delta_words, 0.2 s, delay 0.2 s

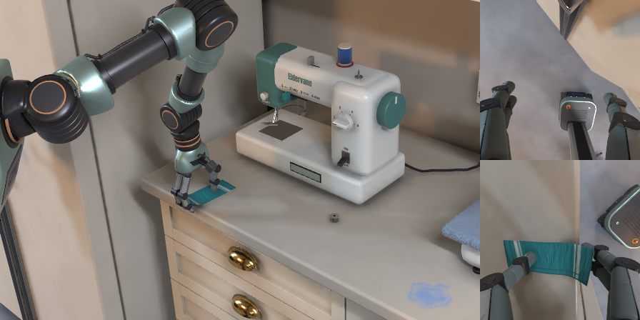R -158 1003 1586, 9 99 8, -71 12 -70, 66, tips 0 -44 145, 12 39 147, -12 39 146. L -839 991 1838, 0 100 0, 100 0 0, 126, tips 0 75 145, 12 -74 147, -12 -74 147. Camera 1015, -3 50 87, 100 7 0

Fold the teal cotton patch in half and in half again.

R left 3 down 2 near 4 tipaway 2 tipright 1 close 8t500506500i500495500m500495500 L tipaway 0
